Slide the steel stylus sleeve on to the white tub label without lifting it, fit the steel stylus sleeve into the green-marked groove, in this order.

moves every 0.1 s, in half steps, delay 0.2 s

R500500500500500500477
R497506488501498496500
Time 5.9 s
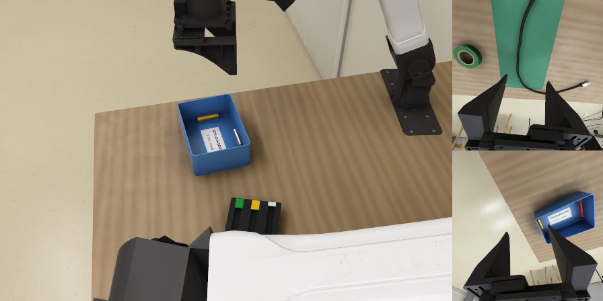C545 R500623428502600499499499400075 L500625281501600502501502400075

R491516471506494490500
R482528443507486486500
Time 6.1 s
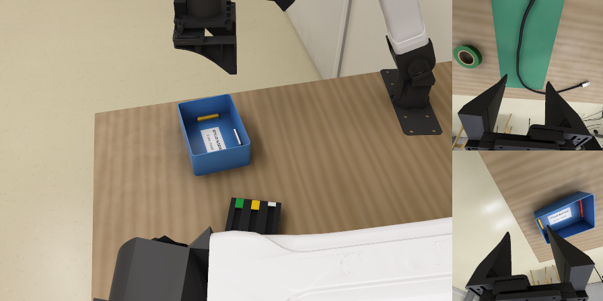C545 R500623428502600499500499400052 L500625281501600502501502400075

R472542408507476486500
R467552387505468488500
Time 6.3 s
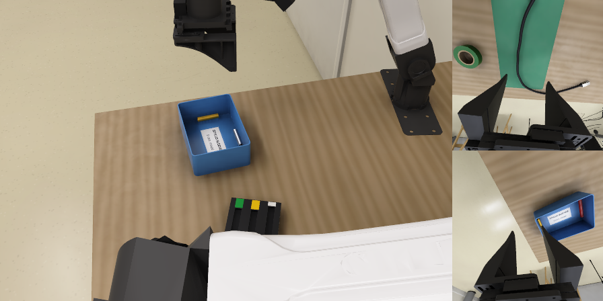C545 R499623426503600500502500400052 L500625281501600502501502400075

R470554382504464491500
R472548398504466493500
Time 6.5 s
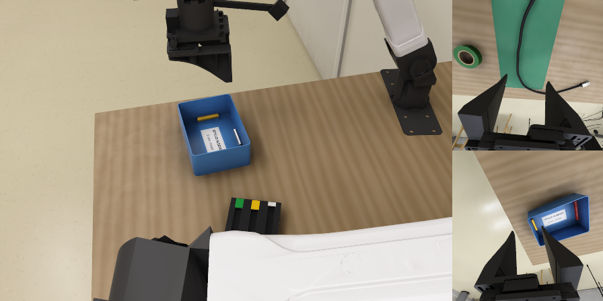C545 R496627418506600501510500400052 L500625281501600502501502400075

R476540424503474495500
R482532451
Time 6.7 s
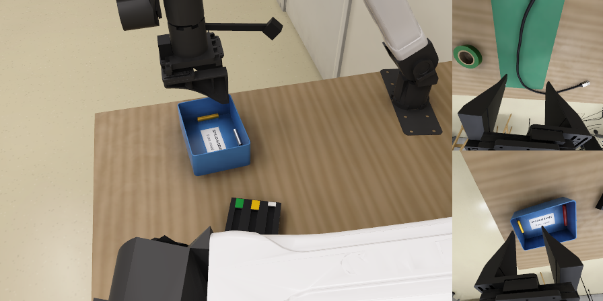C545 R494630409507600502519500402052 L500625281501600502501502400075

R492524475503490495500
R495516489
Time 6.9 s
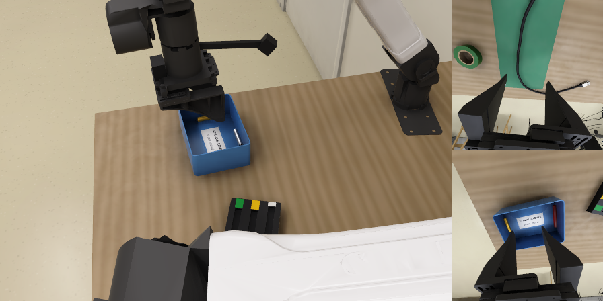C545 R492633404507600502524500403052 L500625281501600502501502400075

R497510497503496497500
hold
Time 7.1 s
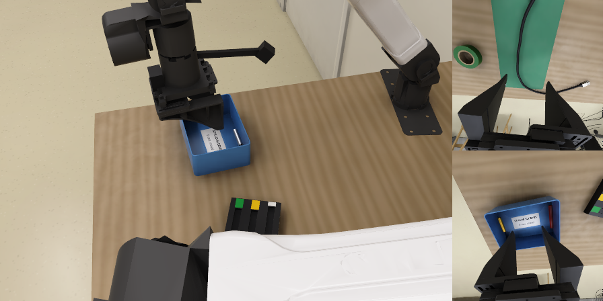C545 R492634402508600502525500403052 L500625281501600502501502400075

hold
hold
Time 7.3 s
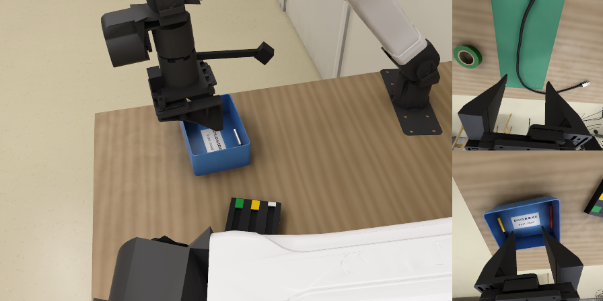C545 R492634402507600502526500403052 L500625281501600502501502400075

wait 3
R489508496500500510500
R480510492496502519500
R488526495497502521500
R501536498498502517500
R513532501
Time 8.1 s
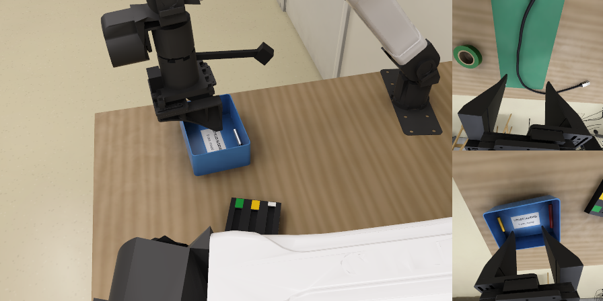C545 R492636402506600502525500403052 L500625281501600502501502400075

R517530502499502515500
R519526504
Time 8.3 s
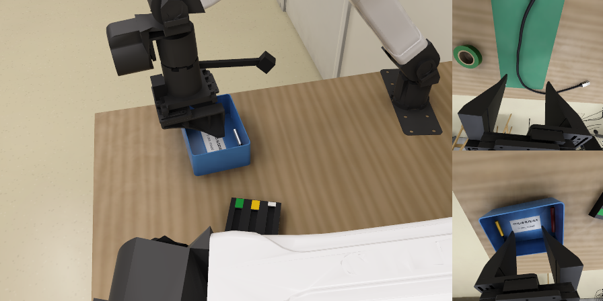C545 R494641403506600502525500403052 L500625281501600502501502400075

R521520503500502510500
R517510502
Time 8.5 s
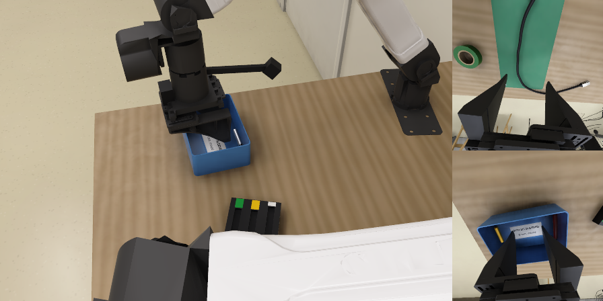C545 R496643403506600502525500403052 L500625281501600502501502400075

R510502500500502510500
R503496497
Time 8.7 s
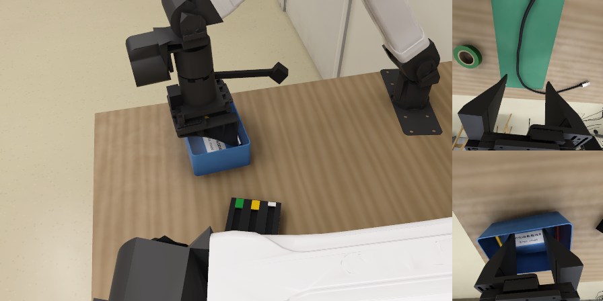C545 R499646404506600502525501403052 L500625281501600502501502400075

hold
hold
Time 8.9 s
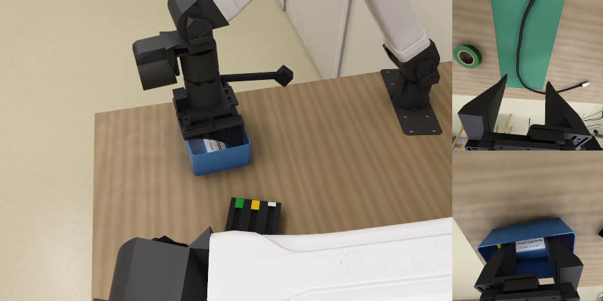C545 R500647405507600502525501403052 L500625281501600502501502400075

R495488497
hold
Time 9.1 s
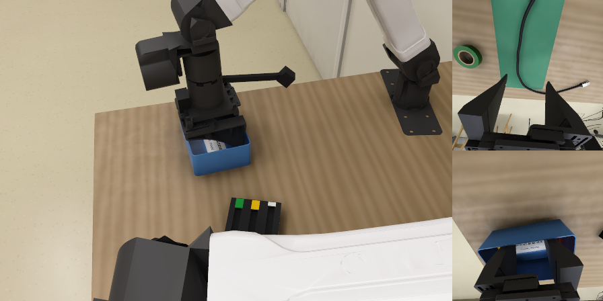C545 R500647405506600502525501403052 L500625281501600502501502400075

hold
hold
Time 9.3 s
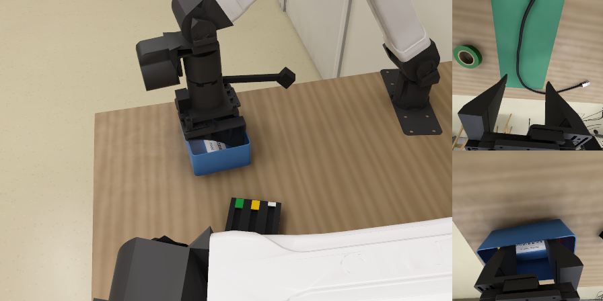C545 R500647405505600502525501403052 L500625281501600502501502400075

R495486497500500508487
hold
hold
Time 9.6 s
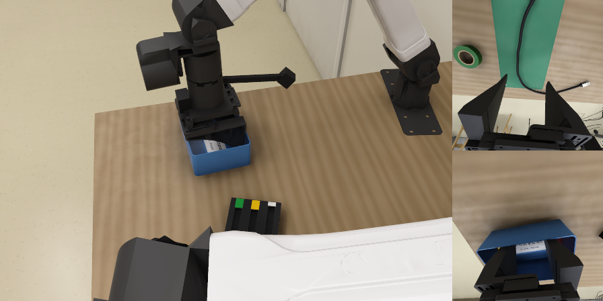C545 R500647405505600502525501403041 L500625281501600502501502400075

hold
hold
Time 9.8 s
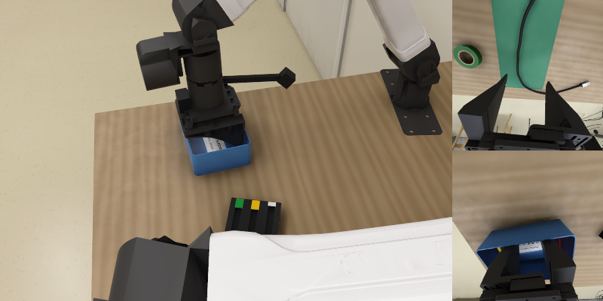C545 R500647404505600502525501403040 L500625281501600502501502400075

hold
R486486495498498511500
R476484495497496515500
R465484500497496521500
R453482503496498526500
R446482505495500530500
R443480503495500530500
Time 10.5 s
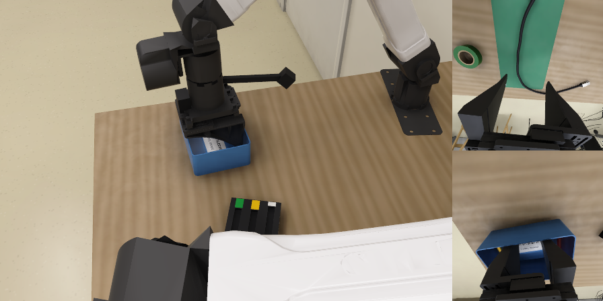C545 R500647404504600502525501403040 L500625281501600502501502400075

R448482504496500528500
R452482505498500525500
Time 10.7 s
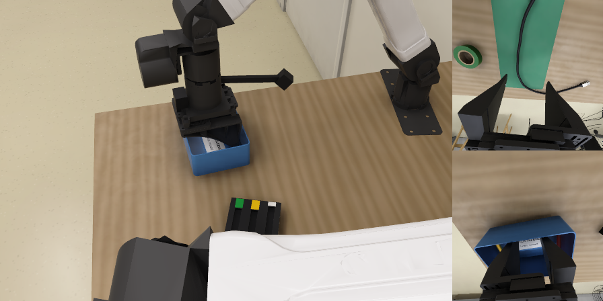C545 R497647404499600500525501403040 L500625281501600502501502400075

R456482506497498523500
R458482504497498523500
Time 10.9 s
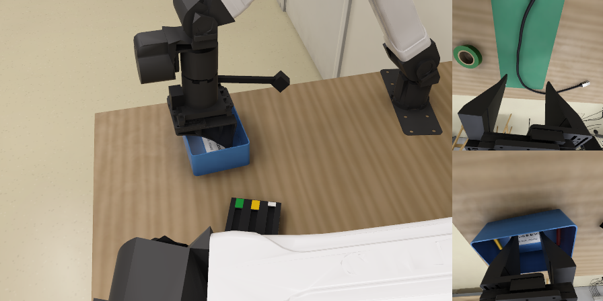C545 R494647404495600499524501403040 L500625281501600502501502400075

R462482505
hold
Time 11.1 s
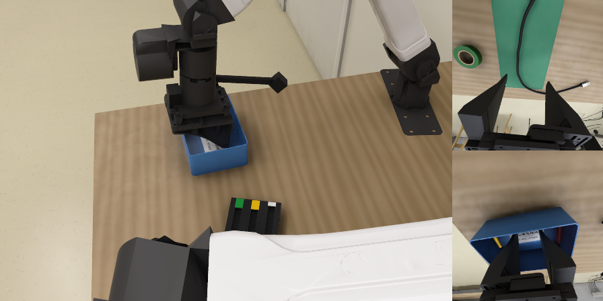C545 R493647404493600499524501403040 L500625281501600502501502400075

R475482508
hold
